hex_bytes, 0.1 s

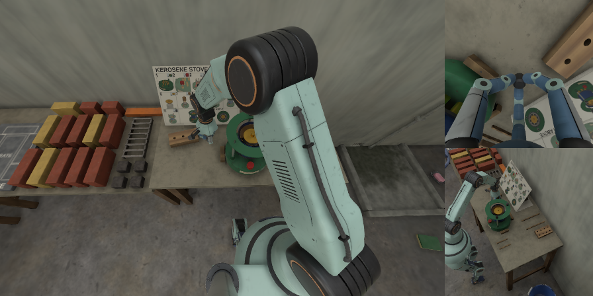R -68 667 406, -1 100 1, -32 -1 95, 16, tips 0 -15 146, 14 8 146, -15 8 146. Base. Head 0 62. Camera 747, 0 89 46, 100 0 0

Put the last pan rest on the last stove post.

7DF7C06E4800800800FD6800800800800800800800800800800800800800800
